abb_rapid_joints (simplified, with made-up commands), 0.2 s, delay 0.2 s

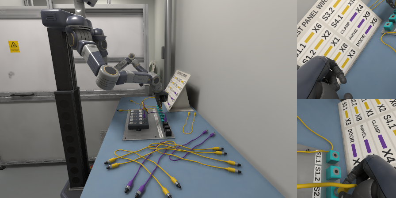R joints 42 53 -91 76 70 -45 -32, 529 -90 63, 7 -1 -100, 50 87 2, 1, tips 14 36 123, 16 58 125, 6 45 63, -10 43 56, -22 42 51. L joints 61 16 -35 112 37 -96 -36, 421 291 175, 0 0 -100, -91 42 0, 10, tips 17 -29 106, 17 -65 108, 7 -44 74, -10 -40 66, -21 -39 59. Torso joints 726. Base. Camera 395 -1159 405, 5 96 -26, 100 -5 -1
T_ROB_R: MoveAbsJ [42.3,52.5,-90.7,75.8,69.8,-45.1,-32.3], v10, fine, tool0;
T_ROB_R: g_MoveTo 0.8;
T_ROB_R: Set_thumb [14.2,35.7,123.1];
T_ROB_R: Set_index [15.8,57.9,125.0];
T_ROB_R: Set_middle [6.4,45.1,63.0];
T_ROB_R: Set_ring [-9.7,42.6,55.7];
T_ROB_R: Set_little [-22.1,42.0,50.8];
T_ROB_L: MoveAbsJ [60.7,16.1,-34.9,112.4,36.6,-96.4,-36.1], v10, fine, tool0;
T_ROB_L: g_MoveTo 10.1;
T_ROB_L: Set_thumb [17.3,-29.3,106.1];
T_ROB_L: Set_index [17.5,-64.8,107.9];
T_ROB_L: Set_middle [6.6,-43.9,73.8];
T_ROB_L: Set_ring [-9.7,-40.1,65.9];
T_ROB_L: Set_little [-21.2,-39.0,59.3];
Set_torso [726.1];
Set_base [0.0,0.0,0.0];

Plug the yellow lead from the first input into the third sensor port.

T_ROB_R: MoveAbsJ [42.3,52.5,-90.8,75.6,69.7,-45.4,-32.3], v20, fine, tool0;
T_ROB_R: g_MoveTo 0.0;
T_ROB_R: Set_thumb [16.1,47.2,119.1];
T_ROB_R: Set_index [17.8,45.9,120.5];
T_ROB_R: Set_middle [6.4,45.1,62.9];
T_ROB_R: Set_ring [-9.9,42.0,56.3];
T_ROB_R: Set_little [-21.8,42.0,50.7];
T_ROB_L: MoveAbsJ [60.4,16.9,-34.7,112.9,37.1,-97.2,-35.2], v20, fine, tool0;
T_ROB_L: g_MoveTo 10.0;
T_ROB_L: Set_thumb [17.2,-29.0,106.0];
T_ROB_L: Set_index [17.4,-64.6,107.9];
T_ROB_L: Set_middle [6.6,-44.0,73.7];
T_ROB_L: Set_ring [-9.8,-40.0,65.9];
T_ROB_L: Set_little [-21.3,-39.0,59.0];
